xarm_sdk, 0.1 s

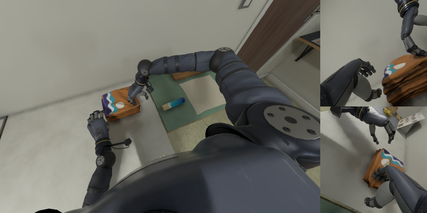R 478 -70 99, -2 -21 -98, 9 97 -21, 62, tips 15 8 125, 21 85 125, 4 85 125, -12 86 121, -27 88 109. L 446 144 114, 79 0 -62, -62 0 -79, 50, tips 15 -14 124, 21 -79 125, 4 -79 126, -12 -80 122, -28 -82 110. Base. Head -25 60. Camera 110 -28 639, 45 -21 -87, -42 -91 0
right.set_servo_cartesian([477.8, -70.1, 99.0, -168.0, -0.2, 174.8])
right.set_gripper_position(550)
right.move_thumb(14.8, 8.1, 124.6)
right.move_index(21.0, 85.1, 125.4)
right.move_middle(3.8, 85.2, 125.5)
right.move_ring(-12.5, 85.8, 121.5)
right.move_little(-27.4, 88.0, 109.5)
left.set_servo_cartesian([445.6, 143.9, 113.7, -128.2, 0.1, -90.1])
left.set_gripper_position(440)
left.move_thumb(14.7, -14.1, 124.1)
left.move_index(21.2, -78.7, 125.3)
left.move_middle(3.7, -78.9, 125.5)
left.move_ring(-12.4, -79.7, 121.8)
left.move_little(-27.7, -81.9, 109.6)
base.move(0.0, 0.0, 0.0)
head.move(-25.0, 60.1)

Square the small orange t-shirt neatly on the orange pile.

right.set_servo_cartesian([477.9, -70.1, 99.9, -168.0, -0.2, 174.8])
right.set_gripper_position(552)
right.move_thumb(14.8, 8.0, 124.6)
right.move_index(21.0, 85.5, 125.4)
right.move_middle(3.8, 84.5, 125.5)
right.move_ring(-12.3, 86.3, 121.5)
right.move_little(-27.2, 88.0, 109.5)
left.set_servo_cartesian([446.6, 143.3, 114.6, -128.2, 0.1, -90.6])
left.set_gripper_position(441)
left.move_thumb(14.8, -14.6, 124.1)
left.move_index(21.2, -78.8, 125.3)
left.move_middle(3.7, -78.8, 125.5)
left.move_ring(-12.3, -79.0, 121.9)
left.move_little(-27.7, -82.0, 109.6)
base.move(0.2, 0.0, 0.0)
